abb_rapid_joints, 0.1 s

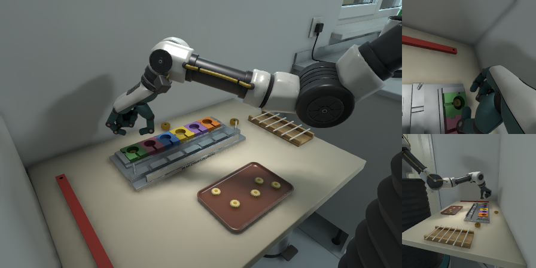R joints 31 15 72 22 -67 -15, 602 -327 76, 0 0 -100, 99 17 0, 18, tips 17 24 106, 17 70 108, 6 43 74, -10 40 66, -21 39 59. Torso joints 426. Base. Camera 387 199 425, 7 -85 -53, -99 -10 2
MoveAbsJ [31.2,14.5,72.1,21.8,-67.4,-15.1], vmax, fine, tool0;
g_MoveTo 17.7;
Set_thumb [16.7,24.0,105.9];
Set_index [16.9,70.1,107.5];
Set_middle [6.3,43.4,73.9];
Set_ring [-9.6,40.4,65.6];
Set_little [-21.3,39.2,59.4];
Set_torso [425.8];
Set_base [0.0,0.0,0.0];

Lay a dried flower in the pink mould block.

MoveAbsJ [23.5,16.0,87.2,25.5,-74.6,-15.7], vmax, fine, tool0;
g_MoveTo 17.9;
Set_thumb [16.6,23.9,105.9];
Set_index [16.9,70.6,107.5];
Set_middle [6.3,43.5,73.4];
Set_ring [-9.6,40.4,64.9];
Set_little [-20.7,39.1,58.9];
